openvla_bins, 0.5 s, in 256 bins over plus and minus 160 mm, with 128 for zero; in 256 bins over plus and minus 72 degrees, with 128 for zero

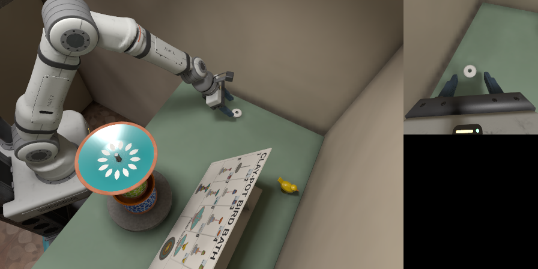R 105 -106 996, 59 42 69, -4 87 -50, 62. Base. Camera 859, 3 -50 -86

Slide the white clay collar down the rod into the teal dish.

130 128 130 127 127 126 144 128 128 128
